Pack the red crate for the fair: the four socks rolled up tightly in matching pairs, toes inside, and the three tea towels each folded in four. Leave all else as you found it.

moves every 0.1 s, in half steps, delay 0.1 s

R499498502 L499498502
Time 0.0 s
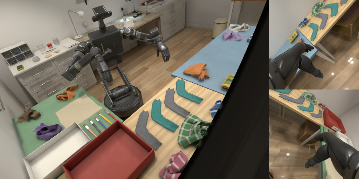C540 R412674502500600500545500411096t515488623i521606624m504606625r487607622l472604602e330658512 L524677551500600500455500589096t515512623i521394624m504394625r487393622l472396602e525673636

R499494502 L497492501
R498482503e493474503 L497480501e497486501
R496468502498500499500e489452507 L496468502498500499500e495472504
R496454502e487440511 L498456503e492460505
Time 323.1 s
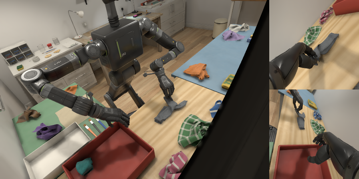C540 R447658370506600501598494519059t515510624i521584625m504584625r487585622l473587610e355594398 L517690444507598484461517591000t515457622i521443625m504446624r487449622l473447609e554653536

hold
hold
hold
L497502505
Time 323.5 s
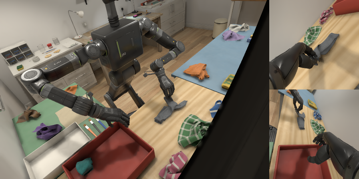C540 R447658370506600501598494519059t515510624i521584625m504584625r487585622l473587610e355594398 L518690443507598484461517591000t515457622i521443625m504446624r487449622l473447609e555653536

L490506508500498500500
L484512511500496500500
L479516511500494500500
L477520514500492500500
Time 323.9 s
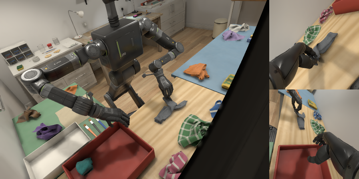C540 R447658370506600501598494519059t515510624i521584625m504584625r487585622l473587610e355594398 L515692445508598485459517590000t515457622i521443625m504446624r487449622l473447609e553654536

L476522513500492500500
L477524514500492500500
L478524513500492500500
L480524509500492500500
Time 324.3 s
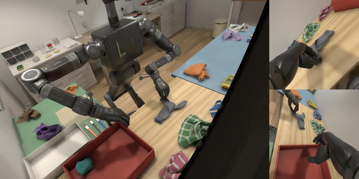C540 R447658370506600501598494519059t515510624i521584625m504584625r487585622l473587610e355594398 L510697448509598485454517587000t515457622i521443625m504446624r487449622l473447609e548659536

L483522509500492500500
L487518506500494500500
L492512505500496500500
L496506502t501497498i500505498m500499500r500497500l500497500
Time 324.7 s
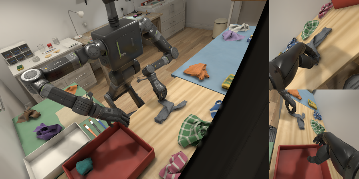C540 R447658370506600501598494519059t515510624i521584625m504584625r487585622l473587610e355594398 L506701449510598485450517585000t515457622i521443625m504446624r487449622l473447609e543663537

Lt500505501i500500499m500496501r500493500l500494500
Lt500510502i500496500m500493501r501492499l500493500
Lt500511502m500494501r500492500l500494500
Li500496501l500494500
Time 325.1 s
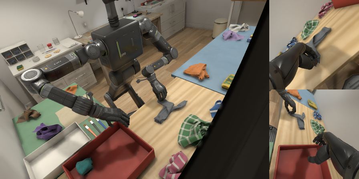C540 R447658370506600501598494519059t515510624i521584625m504584625r487585622l473587610e355594398 L506702449510598485449517584006t515462623i521441625m504441625r488442621l473441609e542664537

Lt500505501i500497501m500498501r500496500l500495500
L502498501t500506501i500496500m500497500r500496500l500495500
L503496499t500506501i500497500
L504490500501500503500t500510500i500495500m500495500r500495500l500495500
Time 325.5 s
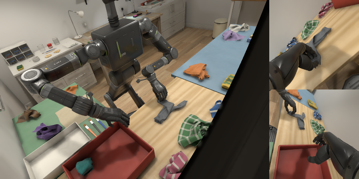C540 R447658370506600501598494519059t515510624i521584625m504584625r487585622l473587610e355594398 L506702449510598485449517584017t515469624i521437625m504437625r488437622l473435609e542663537

L504484498502498504500r500496500e507496488
L505478496503494502500t500503500
L505472491503488502500t500498500
L510466487503482502500
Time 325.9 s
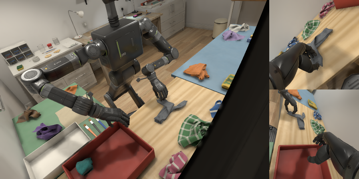C540 R447658371506600501598494519059t515510624i521584625m504584625r487585622l473587610e355594398 L506698449508599488447515583029t515477624i521433626m504433625r487432622l473431609e543663535

L510462483505476503500t500496500i500502500m500502500r500502500l500502500
L512462479505472503500t500496499i500503499
L516468477504470505500t500498500i500502500
L516474477502468504500e475508448
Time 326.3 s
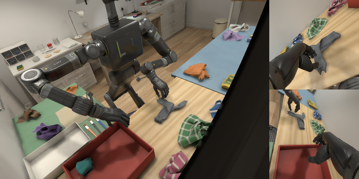C540 R447658370506600501598494519059t515510624i521584625m504584625r487585622l473587610e355594398 L509691445508599492432511572022t515472624i521435625m504435625r487434622l473432609e538666527

L517476475502468501500
L518478474502468501500
L518480474502468501500
L516484473502470501500e439520466
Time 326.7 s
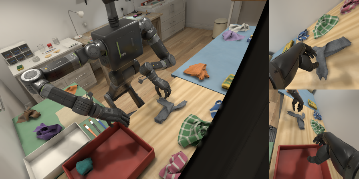C540 R447658370506600501598494519059t515510624i521584625m504584625r487585622l473587610e355594398 L512686440507600495416508554022t515472624i521435626m504435625r487434622l473432609e533667516

L515490474501474503500e415532482
L513498482501480503500e425526490
L512498488500486500500e452514490
Le475506492
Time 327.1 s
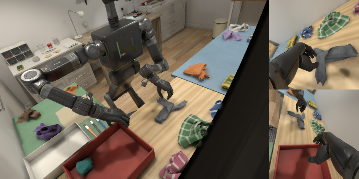C540 R447658370506600501598494519059t515510624i521584625m504584625r487585622l473587610e355594398 L515684435506600498408506539022t515472624i521435626m504435625r488434622l473432609e519672511

hold
L503500499
hold
R503498502t500505500i500497500m500497500r500497500l500498500 L503500502t500503500i500497500m500497500r500497500l500497500
R513498510499498502500t500507500i500495500m500495500r500495500l500496500 L508496507500506500500t500504500i500496500m500496500r500496500l500496500
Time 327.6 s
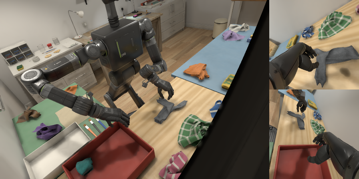C540 R447658370506600501598494519059t515510624i521584625m504584625r487585622l473587610e355594398 L515684434506600497408507537022t515472624i521435626m504435625r488434622l473432609e516673510

R526500518499494502500i500495500 L515490514500512500500
R541500529499492502500i500495500m500495500r500495500l500497500 L524484522500520500500
R552500538501492503500t500503500i500498500m500499500l500496500 L533480527500526500500
R560502543501490503500t500501500i500498500m500498500l500500499 L539476533500530500500
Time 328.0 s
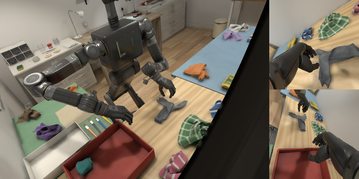C540 R453658375504600500597496523047t515516624i521578625m504578625r487579622l473582610e357598396 L519682437506600497412507547030t515476624i521431626m504431625r487430622l473429609e520673514

R564504545499488502500t500503500i500498500l500498500 L541476536500532500500
R565506546498488503500t500508499i500495500m500497500l500499500 L545478538500534500500
R566506549498488503500t500499500i500499500m500499500e555550470 L546478540500534500500e562472568
R568508550499488502500i500501500 L548480541500534500500
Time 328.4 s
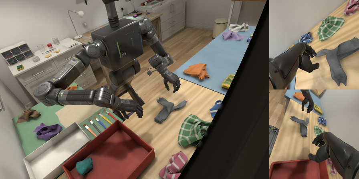C540 R466660385502600500595498531039t515521624i521575625m504576625r487578622l473580609e366611391 L528677445506600495426507567030t515476624i521431626m504431625r487430622l473429609e531670526

R569508548499490502500t500499500i500498500m500498500r500497500l500499500 L550480542499532502500t500502500i500498500m500498500r500498500l500498500
R569510548499490502500t500502500i500499500m500499500r500495500l500495500 L551482543501532503500t500505500i500495500m500495500r500495500l500495500
R569508548500488500500t500508500i500496500m500498500 L553482544500530500500
R571512549501488498500t500499500i500501500m500501500l500497500 L556482547500526500500
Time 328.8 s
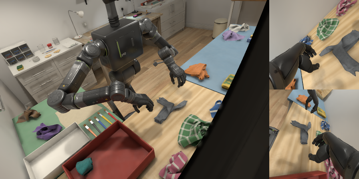C540 R480662395500600500592500539039t515520624i521574625m504575625r487574622l473577609e380621385 L538673453504600495444507583035t515478624i521428626m504428625r487427622l473425609e543662542

R571512549501490498500t500504500i500497500m500498500 L557482548500522500500
R572516548501490498500t500498500i500499500 L559484549500520500500
R572518548500490496500t500503500m500499500 L561486550499520502500
R572522548500490496500t500498500m500499500 L562486552499520502500
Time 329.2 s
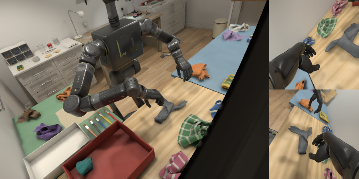C540 R496665405501600501589498546035t515523624i521572625m504573625r487573622l473575609e397630383 L550670464503600494459507591039t515481624i521426626m504426625r487425622l473424609e552649561

R572524548502490497500t500499500m500499500 L563484554500520500500
R574526547502490497500 L565486555500522500500
R576528548502488497500 L568486555500522500500
R575528550499488497500 L568488555500520500500
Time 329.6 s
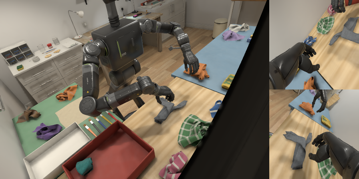C540 R512671416503600502585496553035t515522624i521572625m504573625r487573622l473575609e414637385 L564667475502600494474507596039t515481624i521426626m504426625r487425622l473424609e556627578

R574530547500490496500 L568488557499520502500
R569530544502492497500 L566488554499520502500e510340506
R562528537502492497500e564510525 L561488546500518500500e506378494
R548520529499494497500 L548488536498512499500e499438495
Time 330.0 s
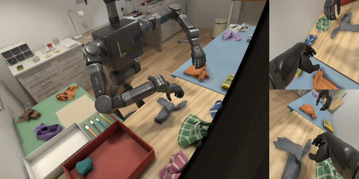C540 R528678426504600504580494559035t515522624i521572625m504572625r487573622l473575609e431642390 L579665487501600493489507599039t515481624i521426626m504426625r487425622l473424609e558596585

R536514522499494497500 L533492527498508499500
R526514518 L515496514500506500500
R523512516501498498500
R525520520501498498500 L496498500500500500500
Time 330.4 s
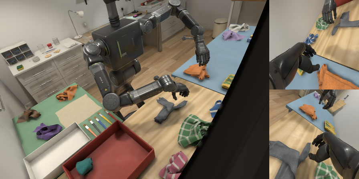C540 R536681430505600504578494562035t515522624i521572625m504572625r487573622l473575609e440643394 L585664492501600493495507600039t515481624i521426626m504426625r487425622l473424609e557588585

R530528523500496500500
R534534525
R535538523498496499500
R529544522499496497500
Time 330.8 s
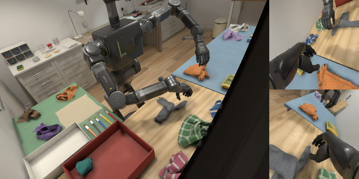C540 R543688435505600504577494564035t515522624i521572625m504572625r487573622l473575609e447645399 L585664492501600493494507600039t515481624i521426626m504426625r487425622l473424609e557588585

R524546519501496498500
R519544516
R514542511
R508534507
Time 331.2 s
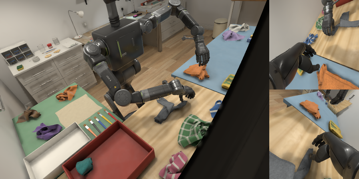C540 R548698439505600505575493566035t515522624i521572625m504572625r487573622l473575609e453648406 L585664492501600493494507600039t515481624i521426626m504426625r487425622l473424609e557588585

R504524505t500502500i500498500m500498500r500497500l500498500
R498512499502500497500i500499500m500499500r500494500l500494500
R493508496503500495500t500507499i500497500m500499500
R492508493503500495500t500504500i500496500m500496500l500497500
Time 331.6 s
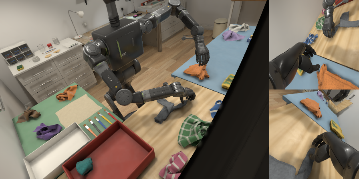C540 R549702440507600505575492566034t515522624i521571625m504571625r487569622l473572609e454650408 L585664492501600493495507600039t515481624i521426626m504426625r487425622l473424609e557588585

R492510493505500496500t500503500i500496500r500496500l500496500
R492508493506500494500t500502501i500496500m500495500
R490510494506500494500i500496500m500495500r500495500l500495500
R490510494506500494500t499502501i500496500
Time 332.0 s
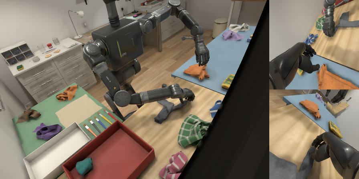C540 R548702439510599508575487565024t516527624i521566625m504567625r487565622l472567609e451651408 L585664492501600493494507600039t515481624i521426626m504426625r487425622l473424609e557588585

R490512494506500494500t499502501i500496500m500495500r500495500l500495500
R491512492505500496500t500502501i500496500m500495500r500494500l500494500
R492512493505500496500t500502501i500496500m500495500r500494500l500494500
Rt500502501i500495500m500495500r500494500l500494500
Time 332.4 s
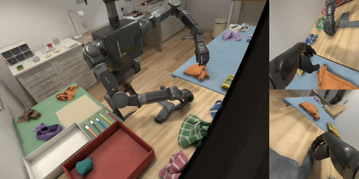C540 R547702438514598511574483565013t516533624i521561625m504561625r487558622l472561610e448652407 L585664492501600493494507600039t515481624i521426626m504426625r487425622l473424609e557588585

Rt499502501i500495500m500495500r500494500l500494500
Rt499502501i500495500m500495500r500494500l500494500
Rt499502501i500495500m500495500r500494500l500494500
Rt499503501i500494500m500495500r500495500l501494500
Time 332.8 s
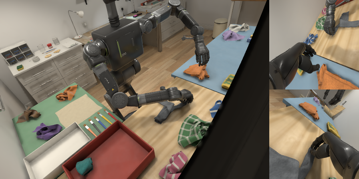C540 R547702438515598512574481564002t515538624i521556626m504555625r487551622l472553610e447653407 L585664492501600493494507600039t515481624i521426626m504426625r487425622l473424609e557588585

R496510500t500503500i500494499m500495500
R495504497500504500500t500504500i500493499m500495500
R497496493500508500500t500505500i500493498m500495500
R497484489502514501500t500507498i499494498m500498498
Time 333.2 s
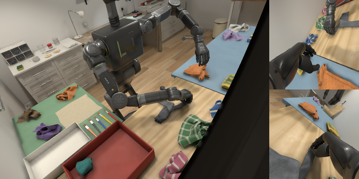C540 R547701438515598511575481563000t515540625i521553626m504551626r487547622l473549610e447653407 L585664492501600493494507600039t515481624i521426626m504426625r487425622l473424609e557588585

R497474486503520499500t501513495i499491497m501496497
R495470485501524498500t502518493i499491496m501494496
R496472484500526500500e482494487
R499474483500528500500
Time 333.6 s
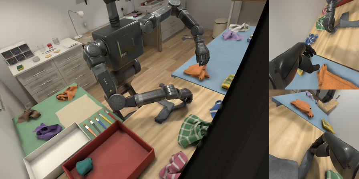C540 R547697435516598510584481551000t515543624i522550626m504551626r487547622l473548610e443653405 L585664492501600493494507600039t515481624i521426626m504426625r487425622l473424609e557588585

R498478480499532497500i498490496
R496482479499536497500
R497482477501536498500
R496486479501532498500
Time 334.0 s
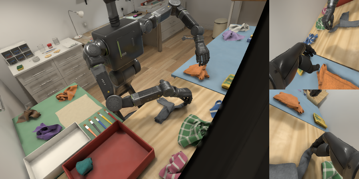C540 R547692430519598505594480529000t516543624i521552626m504551626r487547622l473548610e439654404 L585664492501600493494507600039t515481624i521426626m504426625r487425622l473424609e557588585

R498490480501528498500
R498496485500522500500
R498496487500516500500
hold
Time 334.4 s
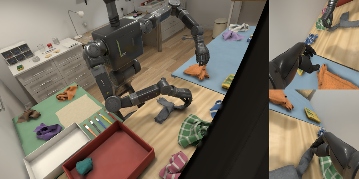C540 R546691426520598502597480511000t516544624i521552626m504550626r487547622l473548610e437657407 L585664492501600493494507600039t515481624i521426626m504426625r487425622l473424609e557588585

hold
R498498499498500499500
hold
hold
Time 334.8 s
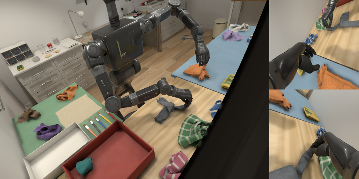C540 R546691426521598501597479509000t516544624i521552626m504550626r487547622l473548610e437658407 L585664492501600493494507600039t515481624i521426626m504426625r487425622l473424609e557588585

hold
hold
R496498500 L497498498
L496498500
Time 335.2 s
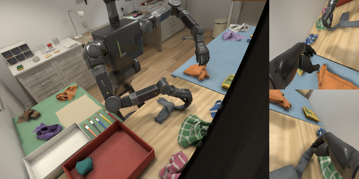C540 R546691426521598501597479509000t516544624i521552626m504550626r487547622l473548610e436658407 L585664492501600493494507600039t515481624i521426626m504426625r487425622l473424609e557588585

L496498500
R497500498
hold
hold
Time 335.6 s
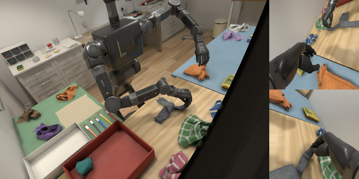C540 R546691426521598501597479509000t516544624i521552626m504550626r487547622l473548610e436658407 L584664492501600493494507600039t515481624i521426626m504426625r487425622l473424609e557587585

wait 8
R497492498500502500500
R495486497500504500500
R492480498500508500500
R489474498500510500500
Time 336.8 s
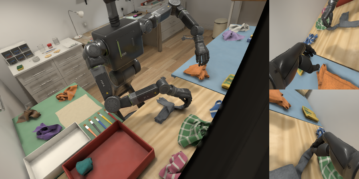C540 R545689425521598500598479507000t516544624i521552626m504550626r487547622l473548610e436658407 L585664492501600493494507600039t515481624i521426626m504426625r487425622l473424609e557587585

R486472496500510500500
R485472498500510500500
R485474498500510500500
R485476498500508500500
